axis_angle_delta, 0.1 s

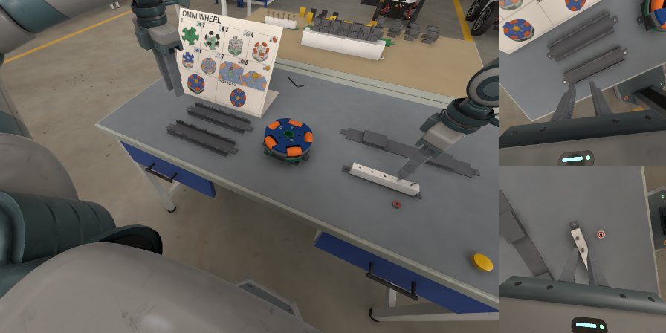R 600 -198 79, 1 0 -100, -87 50 -1, 22. L 510 475 184, 0 0 -100, -30 -95 0, 35. Base. Camera 121 35 525, 54 27 -80, 45 -89 0

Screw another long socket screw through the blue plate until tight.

right position: 0.0 -0.1 -0.7
left position: 0.0 0.0 0.0
base: 0.0 0.0 0.0
